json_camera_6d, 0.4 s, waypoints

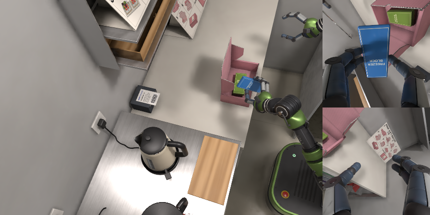R 597 -389 1359, -77 -23 60, -11 -87 -48, 72, tips 0 -45 146, 12 44 147, -12 44 147. L 414 -99 1291, -16 -65 74, -51 70 50, 53, tips 0 35 145, 12 -37 146, -12 -34 147. Base. Camera 1386, -16 -44 -88
{"right": {"position": [0.597, -0.389, 1.359], "rotation": [-0.630, 0.438, -0.641, -0.110, -0.868, -0.484], "gripper": 0.072, "thumb": [0.000, -0.045, 0.146], "index": [0.012, 0.044, 0.147], "middle": [-0.012, 0.044, 0.147]}, "left": {"position": [0.414, -0.099, 1.291], "rotation": [0.846, 0.295, 0.444, -0.507, 0.701, 0.501], "gripper": 0.053, "thumb": [0.000, 0.035, 0.145], "index": [0.012, -0.037, 0.146], "middle": [-0.012, -0.034, 0.147]}, "base": [0.000, 0.000, 0.000]}

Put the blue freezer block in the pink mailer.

{"right": {"position": [0.597, -0.389, 1.359], "rotation": [-0.630, 0.438, -0.642, -0.110, -0.868, -0.484], "gripper": 0.072, "thumb": [0.000, -0.045, 0.146], "index": [0.012, 0.044, 0.147], "middle": [-0.012, 0.044, 0.147]}, "left": {"position": [0.425, -0.167, 1.360], "rotation": [0.228, 0.952, 0.205, -0.961, 0.186, 0.206], "gripper": 0.039, "thumb": [0.000, 0.020, 0.142], "index": [0.012, -0.022, 0.144], "middle": [-0.012, -0.024, 0.145]}, "base": [0.000, 0.000, 0.000]}
